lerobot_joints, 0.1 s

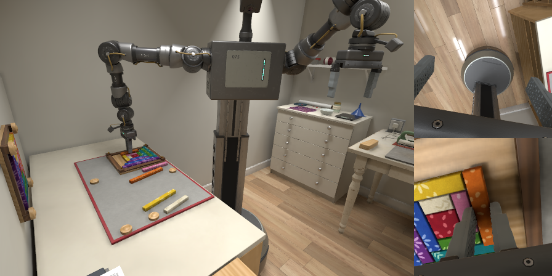R joints 24 99 -123 108 9 -10 -38, 10 -615 53, 0 0 -100, -86 -52 0, 19. L joints 129 12 -127 79 -72 42 151, 589 182 469, 0 0 -100, 0 -100 0, 110. Torso joints 860. Base. Camera 1197 -325 562, -93 12 -35, 12 99 3
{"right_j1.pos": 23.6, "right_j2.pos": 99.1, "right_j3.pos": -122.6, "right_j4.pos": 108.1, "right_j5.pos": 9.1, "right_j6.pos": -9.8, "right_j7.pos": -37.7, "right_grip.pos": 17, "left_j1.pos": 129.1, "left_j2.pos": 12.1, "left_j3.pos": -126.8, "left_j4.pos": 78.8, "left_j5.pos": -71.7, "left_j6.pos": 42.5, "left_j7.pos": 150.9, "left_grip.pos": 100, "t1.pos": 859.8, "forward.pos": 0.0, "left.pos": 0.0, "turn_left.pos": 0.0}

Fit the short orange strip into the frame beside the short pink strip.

{"right_j1.pos": 23.4, "right_j2.pos": 98.1, "right_j3.pos": -122.9, "right_j4.pos": 107.9, "right_j5.pos": 9.6, "right_j6.pos": -10.5, "right_j7.pos": -37.9, "right_grip.pos": 0, "left_j1.pos": 129.1, "left_j2.pos": 12.2, "left_j3.pos": -126.8, "left_j4.pos": 78.9, "left_j5.pos": -71.7, "left_j6.pos": 42.4, "left_j7.pos": 150.9, "left_grip.pos": 100, "t1.pos": 859.8, "forward.pos": 0.0, "left.pos": 0.0, "turn_left.pos": 0.0}
